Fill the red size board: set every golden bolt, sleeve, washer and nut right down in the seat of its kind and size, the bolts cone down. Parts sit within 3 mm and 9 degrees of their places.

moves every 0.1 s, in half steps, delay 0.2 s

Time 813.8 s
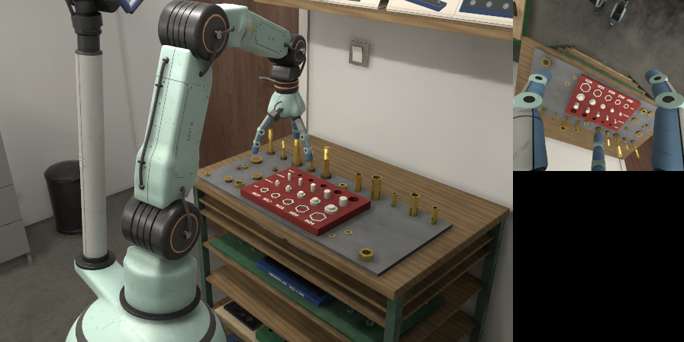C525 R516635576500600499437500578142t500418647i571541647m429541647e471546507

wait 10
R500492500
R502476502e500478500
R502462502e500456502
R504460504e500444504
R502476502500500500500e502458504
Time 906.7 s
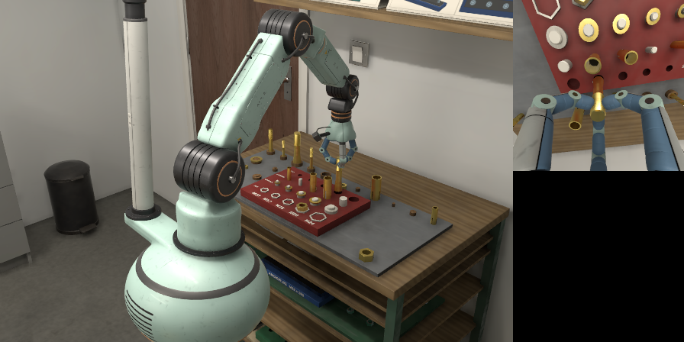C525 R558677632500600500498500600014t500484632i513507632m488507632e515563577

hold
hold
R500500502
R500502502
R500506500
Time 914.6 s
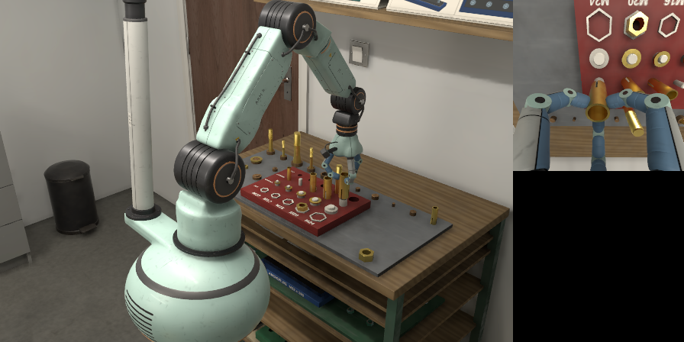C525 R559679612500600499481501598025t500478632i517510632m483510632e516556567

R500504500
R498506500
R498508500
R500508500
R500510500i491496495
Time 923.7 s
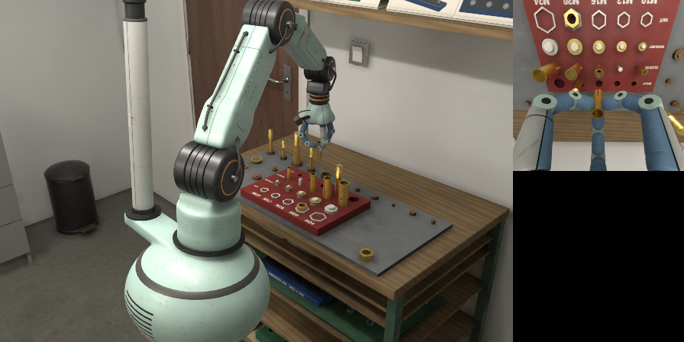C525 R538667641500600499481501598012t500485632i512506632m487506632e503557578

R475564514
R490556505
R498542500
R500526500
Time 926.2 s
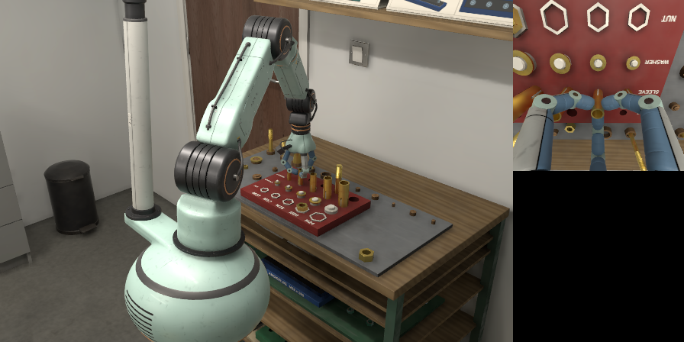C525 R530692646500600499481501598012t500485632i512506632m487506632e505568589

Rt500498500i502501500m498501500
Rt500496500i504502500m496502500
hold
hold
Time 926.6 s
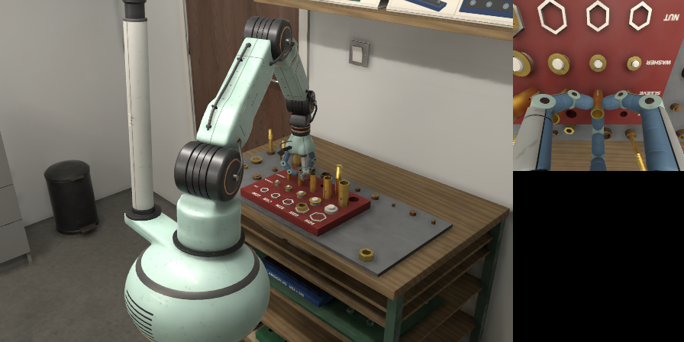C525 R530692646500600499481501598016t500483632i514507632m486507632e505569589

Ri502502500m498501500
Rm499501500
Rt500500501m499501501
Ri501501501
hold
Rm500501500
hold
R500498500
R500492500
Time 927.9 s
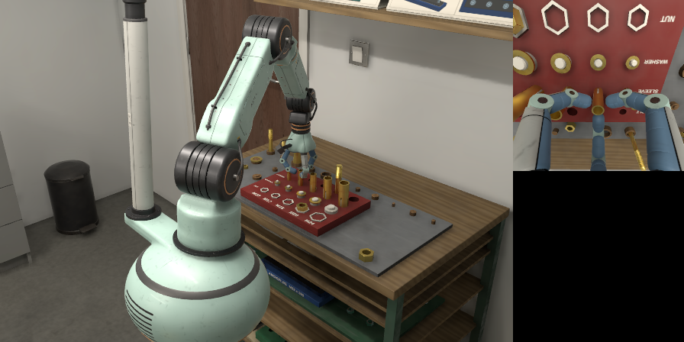C525 R530688646500600499481501598024t500480633i517510633m483510633e504566588

R506438500
R518446497
R540458493
R563468490
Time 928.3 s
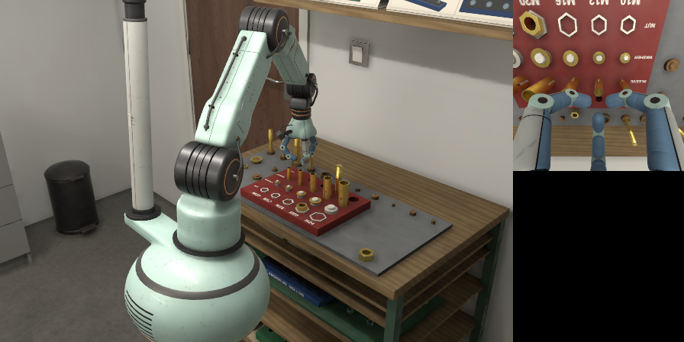C525 R531676645500600499481501598024t500480633i517510633m483510633e503561583

R581476486
R591482484
R589488484
R579496486
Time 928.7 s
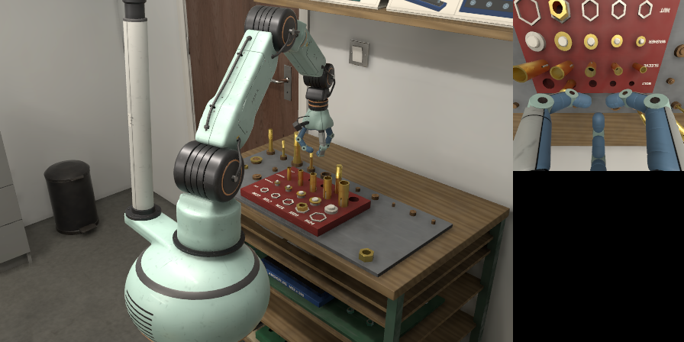C525 R547670643500600499481501598024t500480633i517510633m483510633e509562580

R565500489
R550500493
R530500494
hold
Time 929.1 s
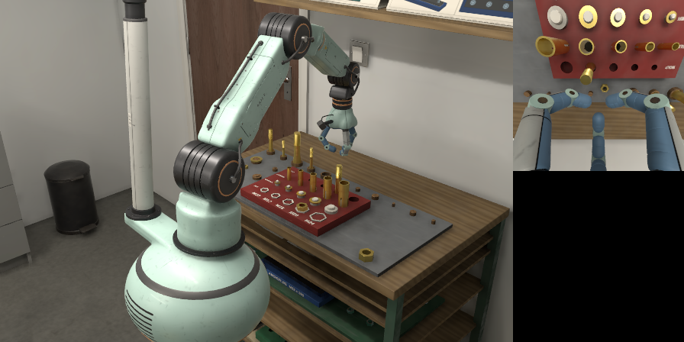C525 R562670640499600499481501598024t500480633i517510633m483510633e516566579

hold
hold
hold
hold
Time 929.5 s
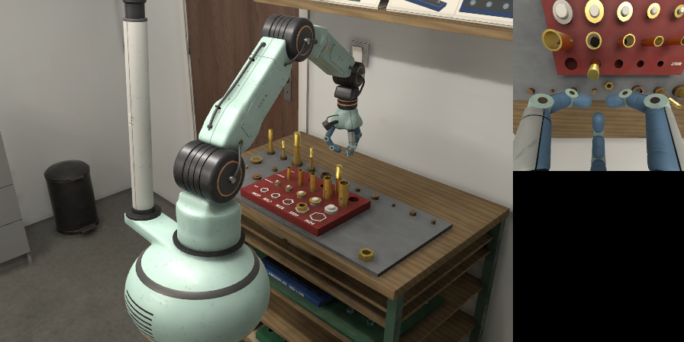C525 R563670640500600499481501598024t500480633i517510633m483510633e517566579

B500502500
B500505500
R500500502 B500510500
B500514500
B500517500
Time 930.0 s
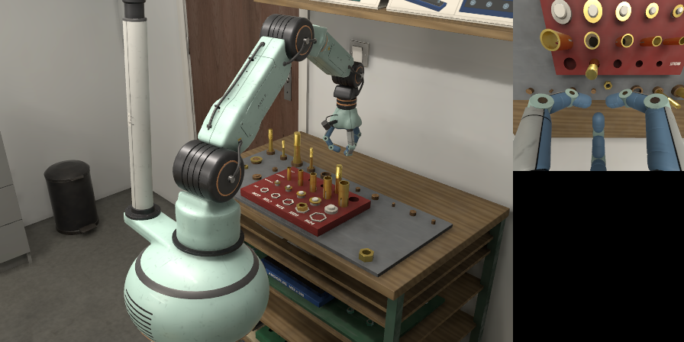C525 R562670641500600499481501598024t500480633i517510633m483510633e515566581

B500520500
B500524500
B500527500
B500530500
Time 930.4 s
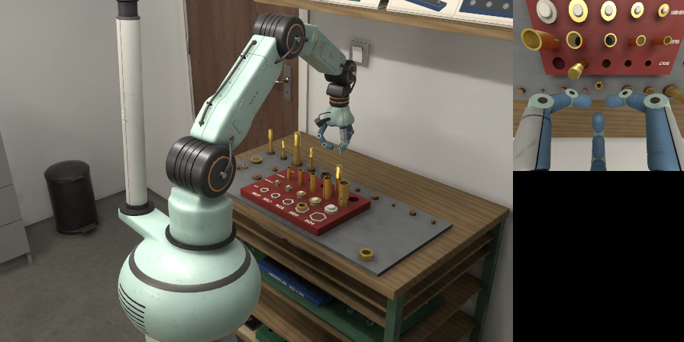C525 R557670648500600499481501598024t500480633i517510633m483510633e510566587

B500532500
B500534500
B500536500
B500537500
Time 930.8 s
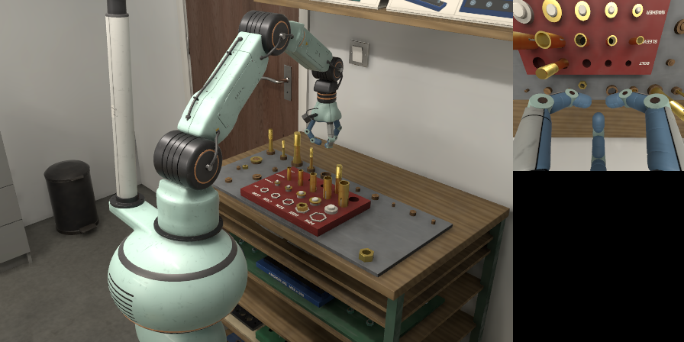C525 R547670658500600499481501598024t500480633i517510633m483510633e501566598

B501538500
B501538500
B500538500
B500538500
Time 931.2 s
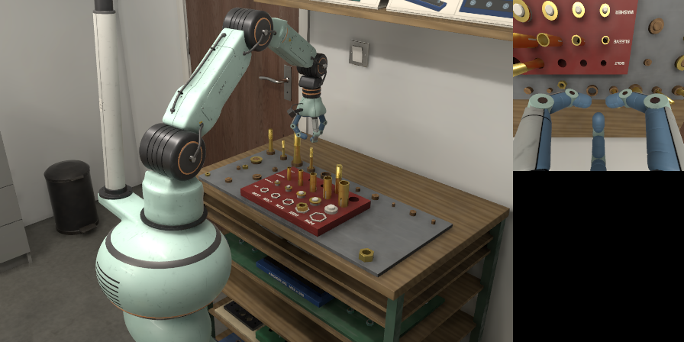C525 R537670671500600499481501598024t500480633i517510633m483510633e490566610

B500538500
B500536500
B500535500
B500533500
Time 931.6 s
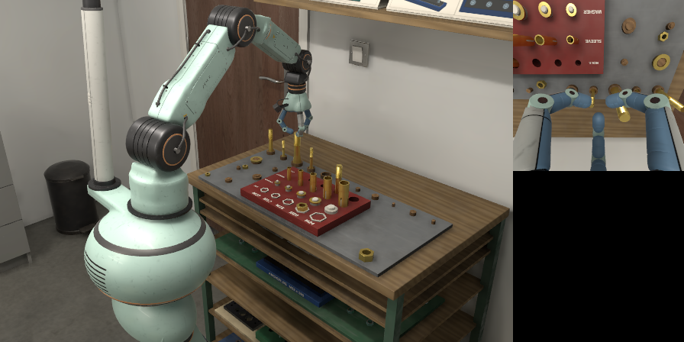C525 R526670683500600499481501598024t500480633i517510633m483510633e479566622

B500531500
B500528500
B500525500
B500522500
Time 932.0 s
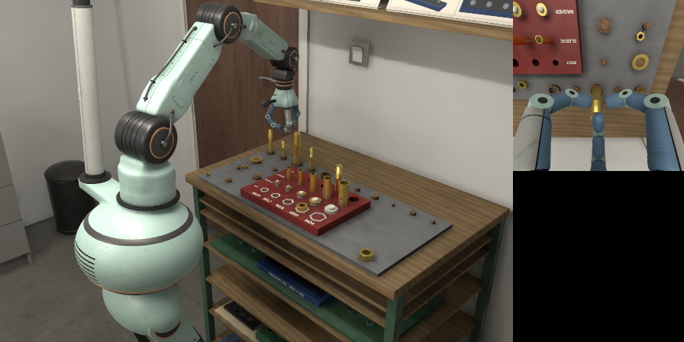C525 R517670693500600499481501598024t500480633i517510633m483510633e470566633

B500518500
B500515500
B500511500
B500507500
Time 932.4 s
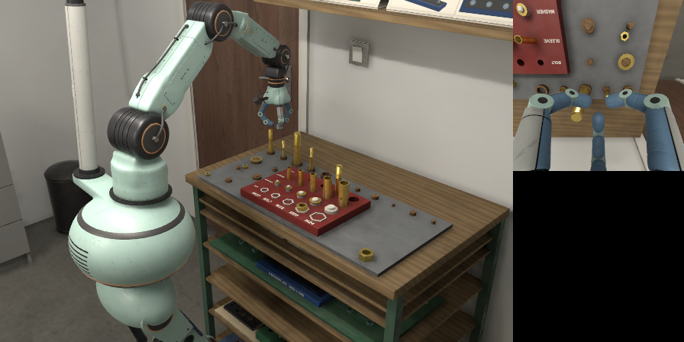C525 R511670699500600499481501598024t500480633i517510633m483510633e465566639

hold
hold
hold
hold
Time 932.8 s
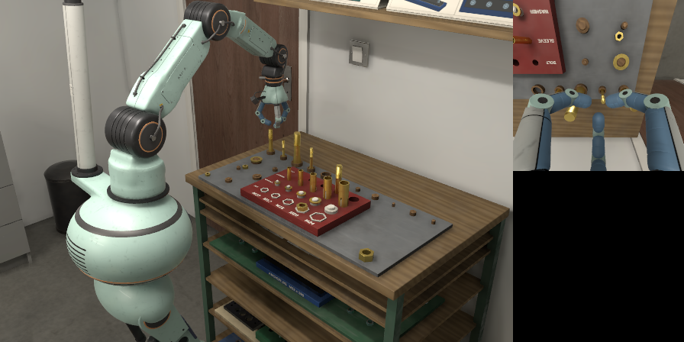C525 R510670701500600499481501598024t500480633i517510633m483510633e464566640

hold
R502496504
R507492508t500501500i499499500m501500500
R513502519
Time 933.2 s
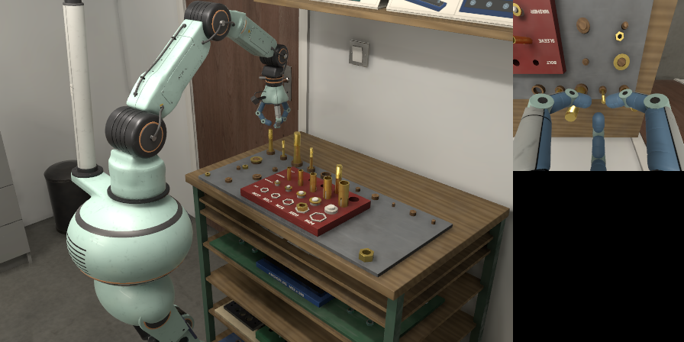C525 R511669701500600499481501598024t500480633i517510633m483510633e464566640

R522518531
R529538540
R531554542502500500500
R522562533
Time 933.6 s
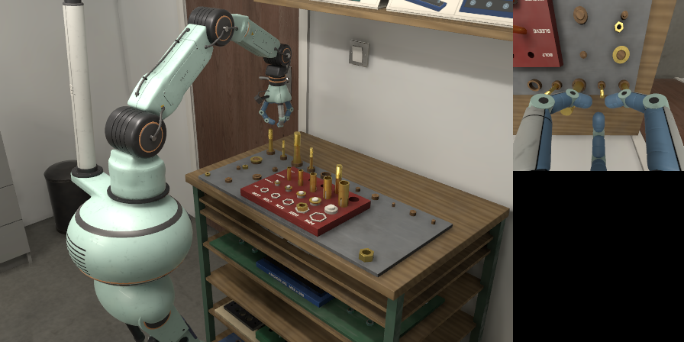C525 R515673707499600499481501598022t500481633i516509633m483510633e467574645

R511558517
R504544506502500498500
R502528502
R500516500
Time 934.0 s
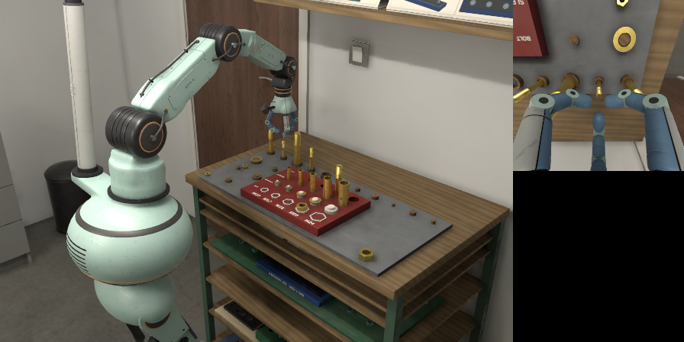C525 R518685711500600499481500598022t500481633i516509633m483510633e471584649

R500510500
hold
hold
hold
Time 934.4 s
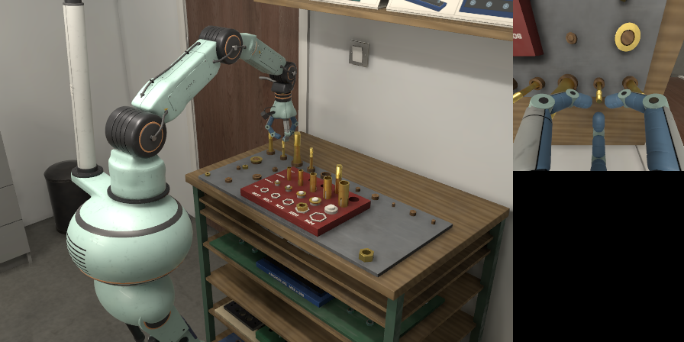C525 R518687711500600500481500598022t500481633i516509633m483510633e471585650

R498506500
R498514500
R498522502
R498526502
R500526500
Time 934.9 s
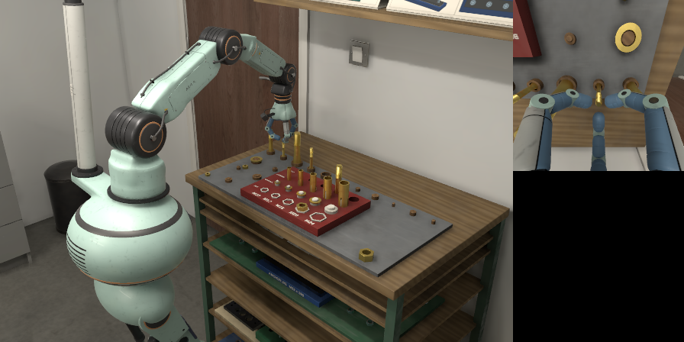C525 R518690712500600500481500598022t500481633i516509633m483510633e471587650

R500520500t500505500i495497500m504497500
R500512500
R500508500m504497500
Rt500504500i495497500m504497500
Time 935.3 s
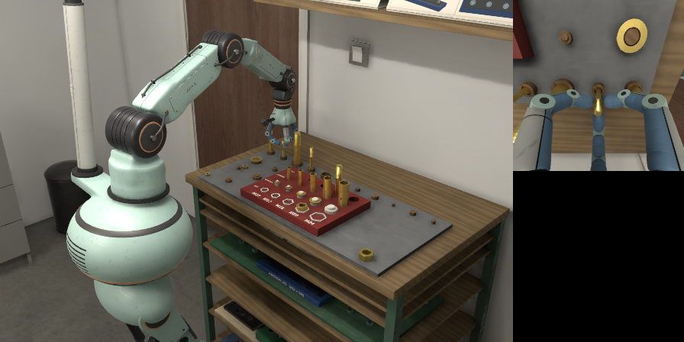C525 R518694712500600500481500598014t500485633i513507633m486508633e472589651

Rt500504500i495497500m504498500
Rt500504500i495497500m505498500
Rt500500499i499500499m501500499
Rt500502498i496498497m504498497
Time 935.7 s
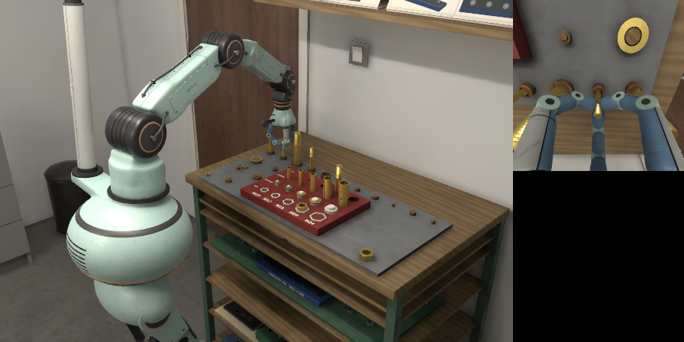C525 R518694712500600500481500598007t500489633i509505634m489506633e472589651

Rt500505496i493496494m507496494
Rt500507495i491495492m509495493
R500494500t500506496i491495493
R500488500
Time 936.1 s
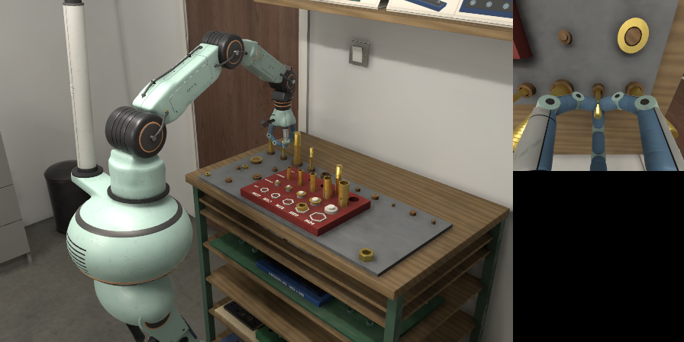C525 R518694712500600500481500598005t500489632i508505632m490506632e472589651

R500478500i492496494
R500472500
R500464498
R501456492
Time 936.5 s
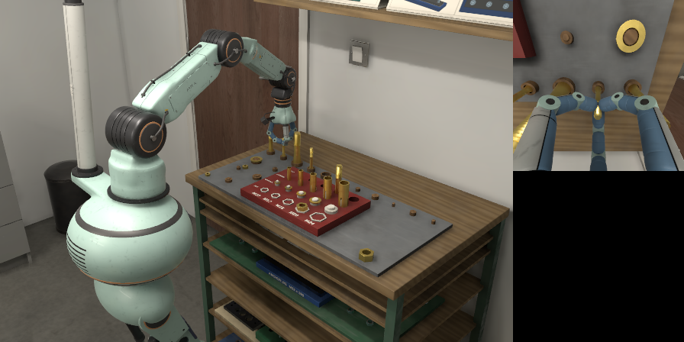C525 R518690712500600500481500598005t500489632i508504632m490506632e471587650

R505446480
R509442463
R516450441
R521464420
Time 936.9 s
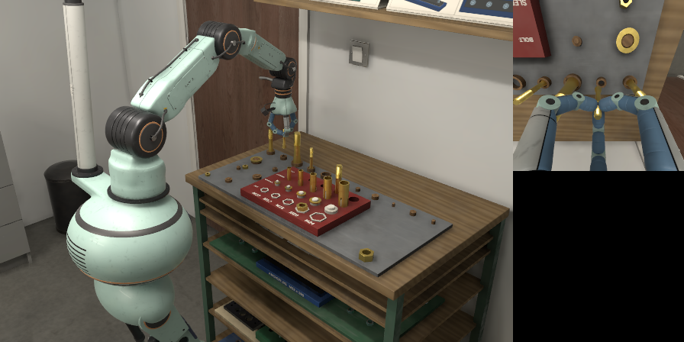C525 R519679707500600500481500598005t500489632i508504632m490506632e470579646

R524484410
R526496406
R525506404
R525510404
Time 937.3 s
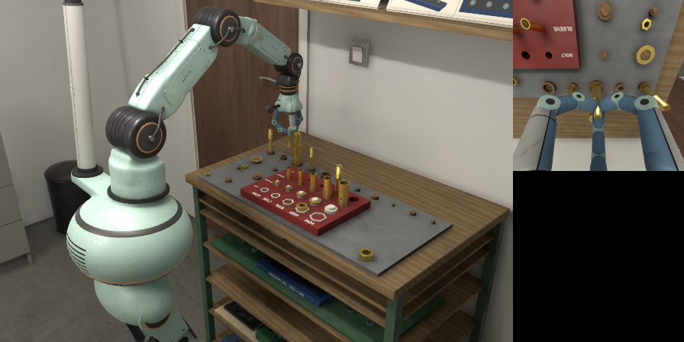C525 R524675686500600501481500598005t500489632i508504632m490506632e471568635

R524518408
R522524416
R516532437
R511534459
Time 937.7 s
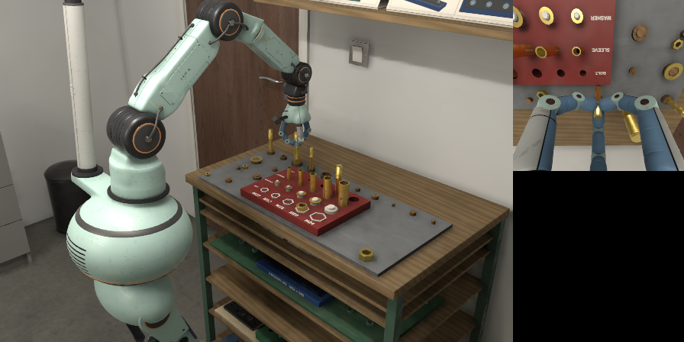C525 R529679669500600501481499598005t500490632i508504632m490506632e474563627

R507530479
R502522494
R500514500m508494494
R500508500
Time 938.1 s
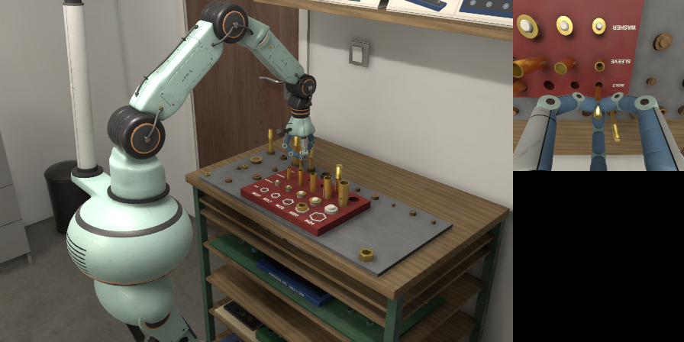C525 R530685663500600500481500598005t500490632i508504632m490506632e476565625

hold
hold
hold
R498502502
R496504502
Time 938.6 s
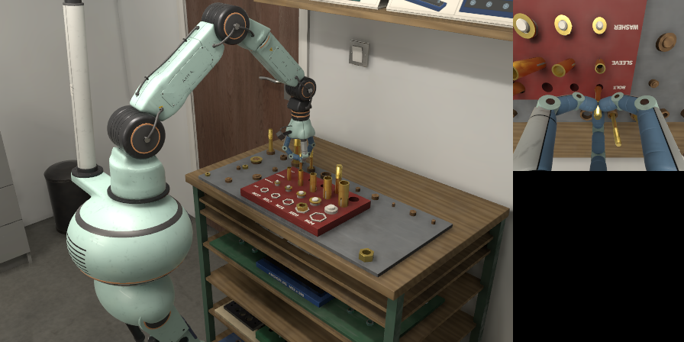C525 R530686663500600500481500598005t500489632i508504632m490505632e477566626

R496506500
R498508500
R500510500
R500510500
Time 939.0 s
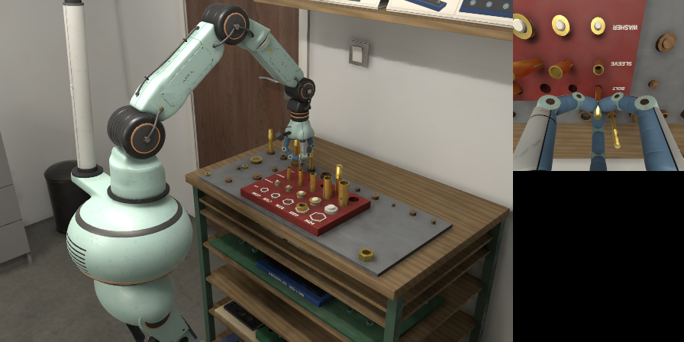C525 R530687663500600500481500598005t500489632i508504632m490505632e477566626

R500510500
R500510500
R500510500
R500508500
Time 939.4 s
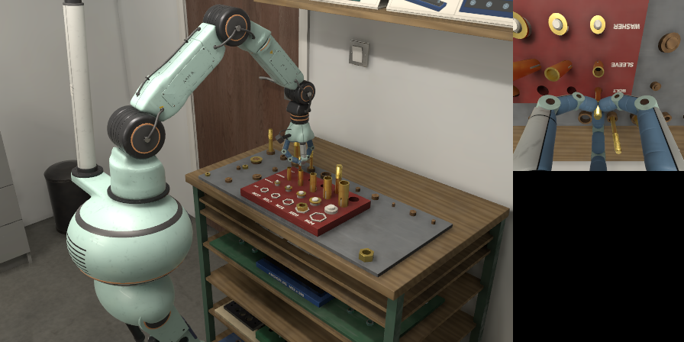C525 R530690663500600500481500598005t500489632i508504632m490505632e478567627

R500508500
R500510500
R500508500t500503498i496498497m504497497
Rt500500501i499500500m501500500
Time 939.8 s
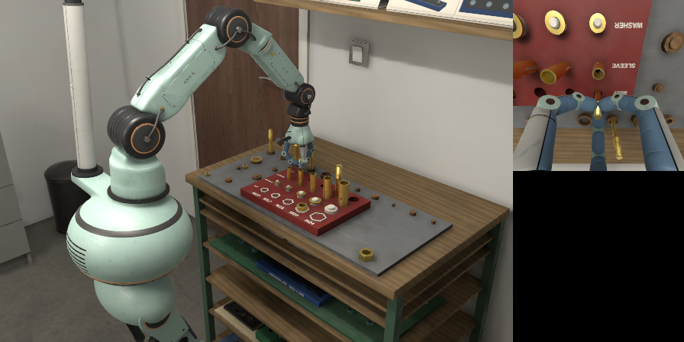C525 R530692663500600500481500598005t500489632i508504632m490505632e478569627

Rt500498500i502501500m498501500
Rt500496500i504502500m496502500
Rt500496499
hold
Rt500498500i503502500
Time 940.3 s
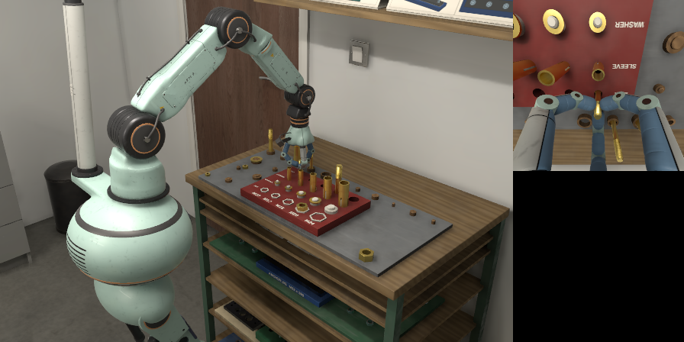C525 R530692663500600500481500598012t500486632i511506632m487507632e479569627

Rt500499501
hold
Rm500501501
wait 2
R500494500
R500484500t500496500i503502501m497502500
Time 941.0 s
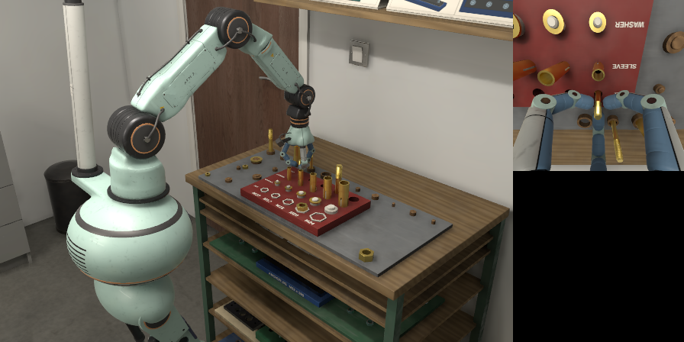C525 R530692663500600500481500598016t500484633i514508632m486508633e479569627

R500468500
R502454504
R509454519
R521462539
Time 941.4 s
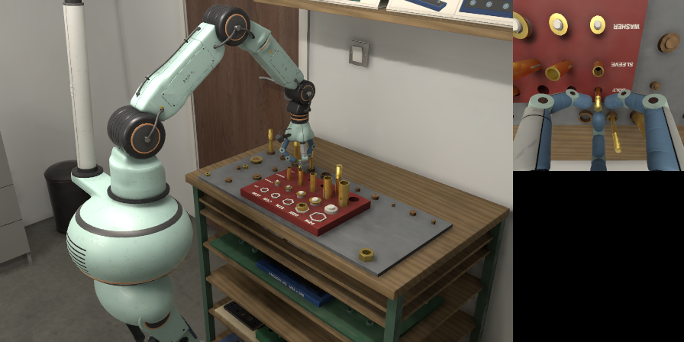C525 R530686664500600500481500598023t500480633i516510633m483510633e476565626

R532476562
R542488579
R539500575
R532508562
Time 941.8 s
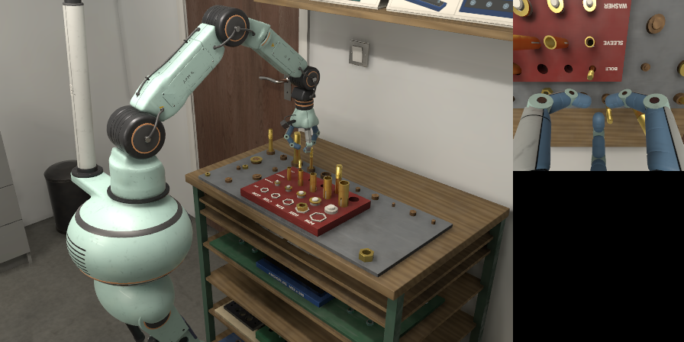C525 R536680676500600500481500598024t500480633i517510633m483510633e478571631

R519514539
R509518519
R504514506
R502508502
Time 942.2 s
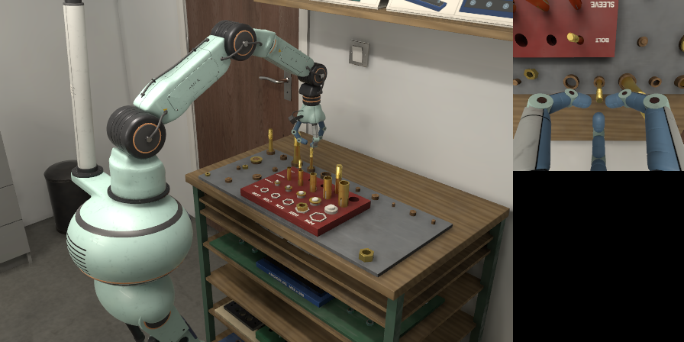C525 R541683685500600500481500598024t500480633i517510633m483510633e481580636

hold
hold
hold
R500508500
R500516502
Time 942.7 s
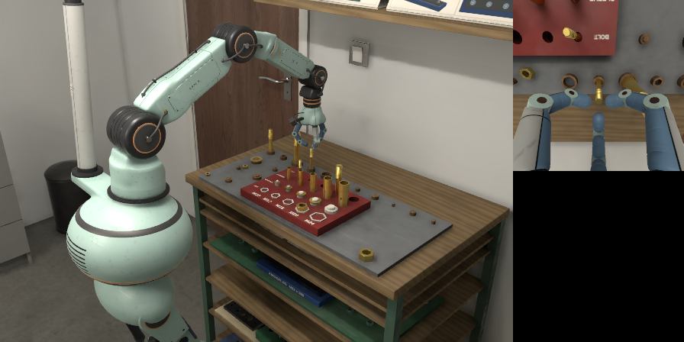C525 R541684685500600500481500598024t500480633i517510633m483510633e482581636

R500524502
R500526502
R500524500
R500518500t500505500i495497500m505497500
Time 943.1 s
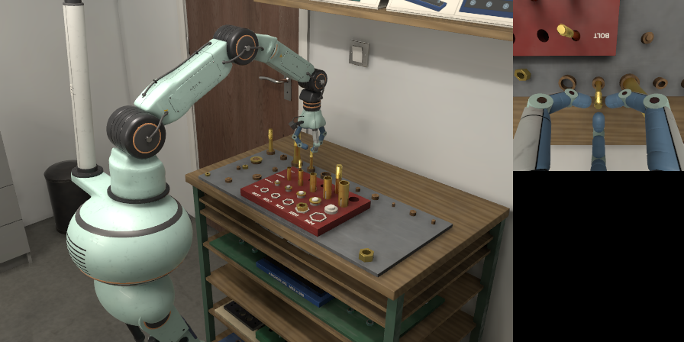C525 R541688686500600500481500598024t500480633i517510633m483510633e483584637

R500514500
R500508500t500505500
Rt500504500i495497499m505497499
Rt500504500i495497500m505497500
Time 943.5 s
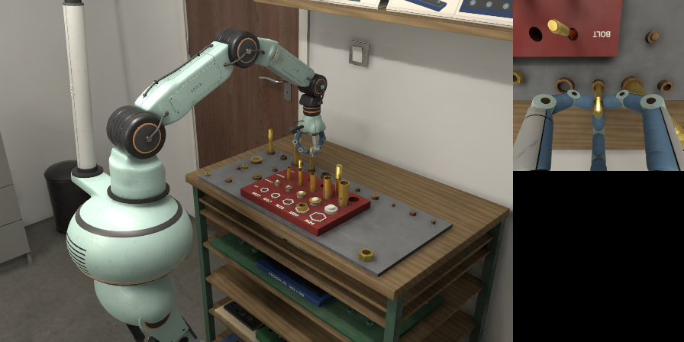C525 R541691686500600500481500598013t500485633i512507633m487508633e483585638

Rt500504500
Rt500500499i499499499m501499499
Rt500502497i495497495m504497495
Rt500506495i491495492m508495492
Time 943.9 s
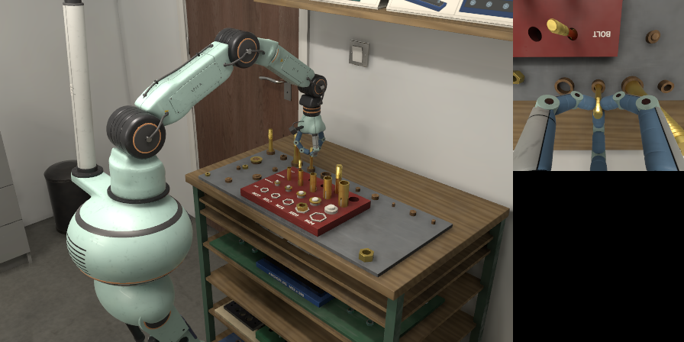C525 R541691686500600500481500598008t500487633i510506634m490506634e483585638

Rt500508495i489494492m510494492
R500492500i491495493
R500486500
R500478500
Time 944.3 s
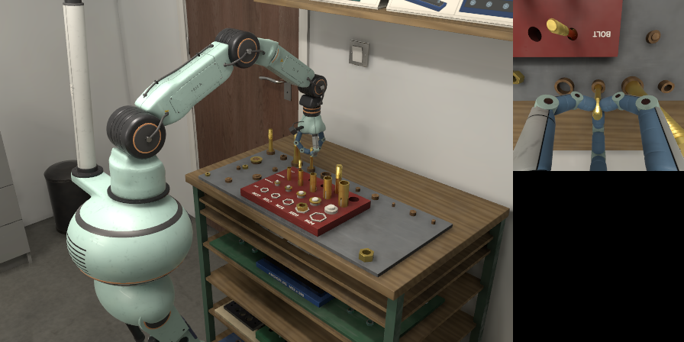C525 R541691686500600500481500598007t500488632i509505632m490505632e483585637

R500472498
R499464488
R498460472
R496464444
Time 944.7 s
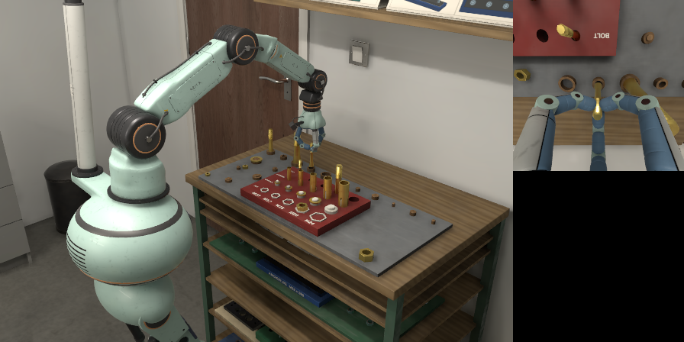C525 R541685685500600500481500598007t500488632i509505632m490506632e482581636

R492474418
R493486406
R493494404
R494502416
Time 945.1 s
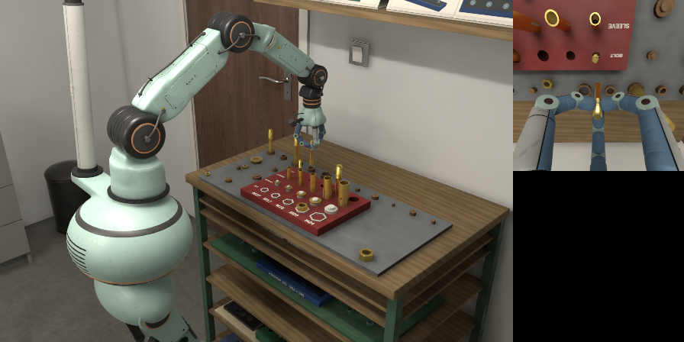C525 R540679669500600501481500598007t500488632i509505632m490505632e480569627

R496508436
R497514460
R499516480
R500514494
